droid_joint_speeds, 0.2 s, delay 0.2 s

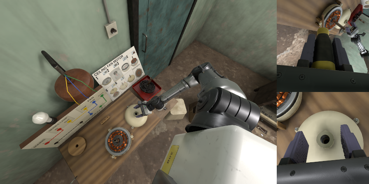R joints 1 60 -61 113 -32 -11 -112, 306 -220 911, 56 60 -57, 73 -68 0, 61. L joints 23 82 -53 106 -55 49 11, 374 382 1064, 9 -70 -71, 24 -67 70, 29. Torso joints 547. Base. Camera 193 -53 1675, 23 -37 -90, -85 -53 0

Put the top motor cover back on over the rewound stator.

[-0.07, -0.15, 0.09, -0.21, -0.10, 0.12, 0.01, 0.40, 0.00, 0.00, 0.00, 0.00, 0.00, 0.00, 0.00, 1.00, 0.000, 0.000, 0.000, 0.00]
